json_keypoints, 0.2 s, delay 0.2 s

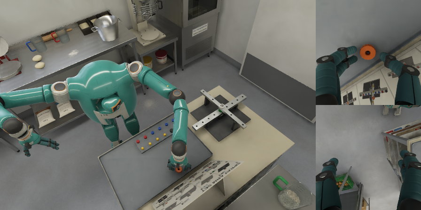R 337 -375 221, 0 -1 -100, 0 100 -1, 126, tips 0 -75 146, 12 74 147, -12 74 147. L 599 293 37, 0 -2 -100, 49 87 -2, 47, tips 0 33 145, 12 -32 146, -12 -31 146. Base. Camera 999 162 1099, -64 11 -76, 29 95 -10
{"right": {"points": [337.7, -374.1, 340.6, 337.0, -448.0, 221.2, 337.4, -301.9, 220.1], "thumb": [0.0, -74.9, 145.6], "index": [11.5, 73.7, 146.7], "middle": [-11.5, 73.7, 146.7]}, "left": {"points": [599.2, 295.5, 156.9, 615.1, 322.6, 36.3, 582.2, 264.2, 37.5], "thumb": [0.0, 32.6, 145.1], "index": [11.5, -31.6, 146.2], "middle": [-11.5, -31.4, 146.4]}, "base": [0.0, 0.0, 0.000]}

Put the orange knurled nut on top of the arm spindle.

{"right": {"points": [337.6, -374.1, 340.9, 336.9, -448.0, 221.4, 337.3, -301.9, 220.3], "index": [11.5, 73.6, 146.8], "middle": [-11.5, 73.6, 146.8]}, "left": {"points": [598.4, 296.3, 142.0, 614.5, 323.3, 21.5, 581.6, 265.1, 22.6], "thumb": [0.0, 32.9, 145.2], "index": [11.5, -31.7, 146.2], "middle": [-11.5, -31.5, 146.3]}}
